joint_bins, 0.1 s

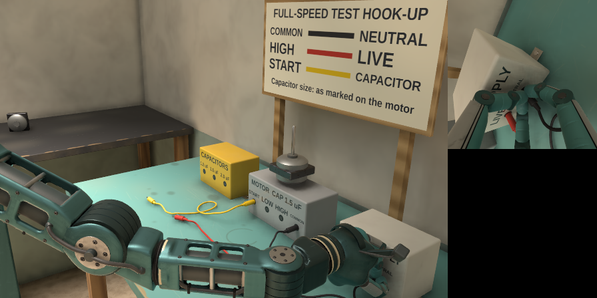R joints -50 54 34 95 -40 85, 438 655 894, 0 79 -62, 0 -62 -79, 0, tips 0 0 144, 10 6 151, -10 6 151. Torso joints 559. Base. Camera 821 92 1341, -80 50 -32, 53 85 0

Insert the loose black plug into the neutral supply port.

129 123 133 132 127 125 44 128 128 128 129 129 128 127 128 128 128 128 128 128
